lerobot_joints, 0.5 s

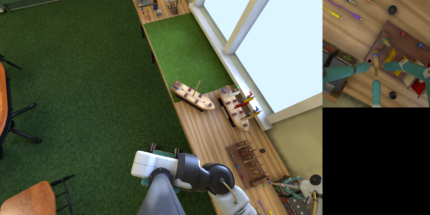R joints 93 136 -97 115 86 -86 -52, 61 -715 246, -1 0 -100, 85 53 0, 28, tips 0 -20 200, 18 10 200, -18 11 200. Torso joints 474. Base. Camera 26 0 1194, 36 8 -93, 21 -98 -1
{"j1.pos": 92.7, "j2.pos": 136.0, "j3.pos": -97.3, "j4.pos": 115.1, "j5.pos": 85.6, "j6.pos": -86.1, "j7.pos": -52.3, "grip.pos": 16, "thumb_x.pos": 0.0, "thumb_y.pos": -20.1, "thumb_z.pos": 199.7, "index_x.pos": 18.1, "index_y.pos": 10.4, "index_z.pos": 199.6, "middle_x.pos": -17.7, "middle_y.pos": 10.7, "middle_z.pos": 199.6, "t1.pos": 474.5, "forward.pos": 0.0, "left.pos": 0.0, "turn_left.pos": 0.0}

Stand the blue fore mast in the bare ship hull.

{"j1.pos": 96.7, "j2.pos": 134.0, "j3.pos": -113.8, "j4.pos": 111.1, "j5.pos": 78.3, "j6.pos": -74.2, "j7.pos": -52.0, "grip.pos": 16, "thumb_x.pos": 0.0, "thumb_y.pos": -20.0, "thumb_z.pos": 199.8, "index_x.pos": 18.3, "index_y.pos": 10.4, "index_z.pos": 200.1, "middle_x.pos": -17.9, "middle_y.pos": 10.7, "middle_z.pos": 200.1, "t1.pos": 474.2, "forward.pos": 0.0, "left.pos": 0.0, "turn_left.pos": 0.0}
